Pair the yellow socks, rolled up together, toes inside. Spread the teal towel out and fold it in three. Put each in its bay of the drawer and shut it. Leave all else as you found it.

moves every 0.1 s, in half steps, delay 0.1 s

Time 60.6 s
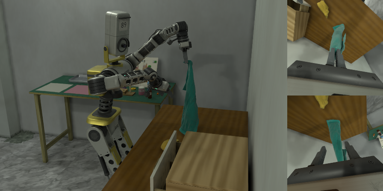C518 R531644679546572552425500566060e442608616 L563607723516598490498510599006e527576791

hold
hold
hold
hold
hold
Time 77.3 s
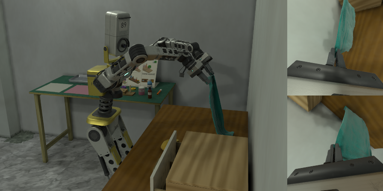C518 R587633687566572479467553578003e490579660 L601633730544570444427564523006e534595821

R417602521506500522500e502526466 L420606532505508527500e494530544
R417602521506500522500e502524474 L422604531505508527500e495532540
R417600521508502524500e505518486 L420604532506510528500e495536534
R419600522508502524500e510520490 L419602533506510528500e497536530
R417600524509502522500e514524491 L419604533508508527500
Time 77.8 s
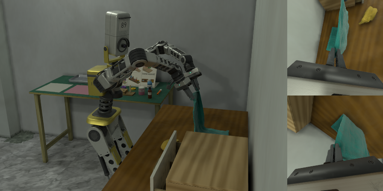C518 R566660693550585484457541581003e492585655 L580659737521580443416545531006e533604831

R416600525509500522500e517526494 L419600531505508524500
R416598525508500524500e520532497 L419598531503508520500
R416596525508500527500e523536499 L419594531502506516500
R417594524509500528500e524554489 L419592531502504513500e491550530
R417592524511500529500e525568482 L419590528503502511500e488564533
